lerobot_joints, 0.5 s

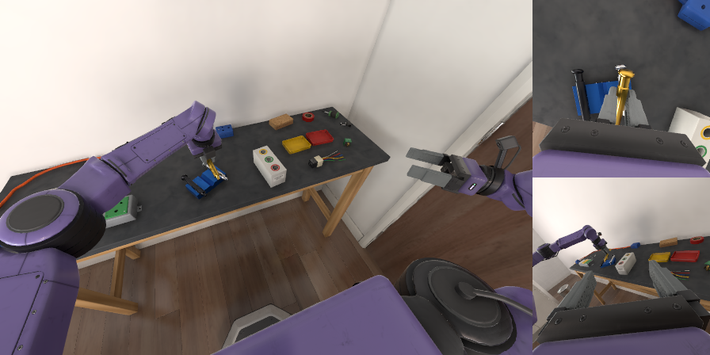R joints 78 139 87 112 28 -79 112, 311 -504 229, 77 64 -7, 61 -76 -21, 94. L joints 96 1 82 53 54 94 37, 657 -6 96, 31 6 -95, 21 -98 1, 19. Torso joints 724. Camera 123 -27 576, 60 -23 -76, -35 -94 0
{"right_j1.pos": 77.9, "right_j2.pos": 138.6, "right_j3.pos": 87.2, "right_j4.pos": 111.8, "right_j5.pos": 28.3, "right_j6.pos": -79.4, "right_j7.pos": 112.1, "right_grip.pos": 100, "left_j1.pos": 95.7, "left_j2.pos": 1.4, "left_j3.pos": 82.3, "left_j4.pos": 53.2, "left_j5.pos": 54.1, "left_j6.pos": 94.4, "left_j7.pos": 37.1, "left_grip.pos": 20, "t1.pos": 723.8}

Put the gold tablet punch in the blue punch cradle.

{"right_j1.pos": 78.0, "right_j2.pos": 138.6, "right_j3.pos": 87.2, "right_j4.pos": 111.7, "right_j5.pos": 28.4, "right_j6.pos": -79.5, "right_j7.pos": 112.1, "right_grip.pos": 100, "left_j1.pos": 92.7, "left_j2.pos": -2.2, "left_j3.pos": 83.2, "left_j4.pos": 35.3, "left_j5.pos": 61.2, "left_j6.pos": 104.3, "left_j7.pos": 31.8, "left_grip.pos": 0, "t1.pos": 723.9}
